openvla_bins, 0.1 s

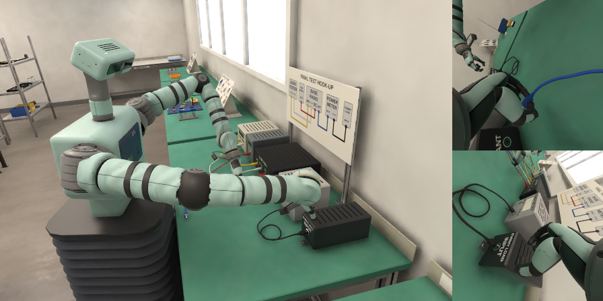R 268 197 910, 42 81 41, 3 -46 89, 16, tips 14 20 91, 14 59 92, 5 37 62. L 65 148 1234, 31 85 43, -20 -39 90, 3, tips 14 -27 90, 15 -48 91, 6 -37 53. Base. Camera 1553, -7 -91 -42

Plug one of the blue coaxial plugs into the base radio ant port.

128 128 128 128 128 128 48 128 128 128 128 128 128 128 128 128 132 128 131 128 127 128 0 128 128 128 128 128 128 128 128 128 128 128 128
